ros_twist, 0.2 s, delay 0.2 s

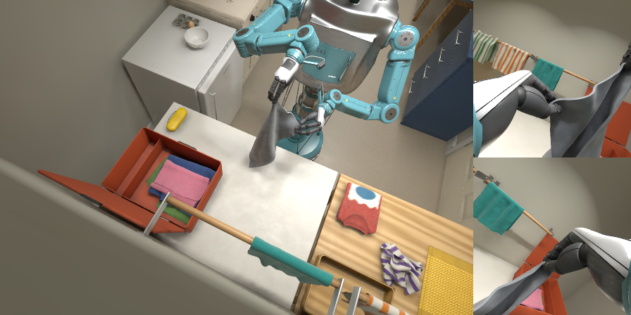R 565 -109 526, 52 -8 -85, 83 -19 53, 0, tips 16 39 125, 22 49 125, 4 48 125. L 542 4 375, 69 -70 -21, -72 -60 -35, 0, tips 16 -37 125, 22 -50 125, 5 -51 125. Base. Camera 1135 9 1278, -38 -17 -91, -44 90 2

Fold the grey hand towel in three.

right_twist: {linear: {x: -0.029, y: -0.002, z: -0.015}, angular: {x: -0.03, y: -0.05, z: 0.30}}
right_gripper: {position: 0.000}
right_thumb: {thumb_x: 0.000, thumb_y: 0.000, thumb_z: 0.000}
right_index: {index_x: 0.000, index_y: 0.000, index_z: 0.000}
right_middle: {middle_x: 0.000, middle_y: 0.000, middle_z: 0.000}
left_twist: {linear: {x: -0.022, y: 0.050, z: 0.038}, angular: {x: 0.44, y: -0.09, z: -0.18}}
left_gripper: {position: 0.000}
left_thumb: {thumb_x: 0.000, thumb_y: 0.000, thumb_z: 0.000}
left_index: {index_x: 0.000, index_y: 0.000, index_z: 0.000}
left_middle: {middle_x: 0.000, middle_y: 0.000, middle_z: 0.000}
cmd_vel: {linear: {x: 0.000, y: 0.000}, angular: {z: 0.00}}
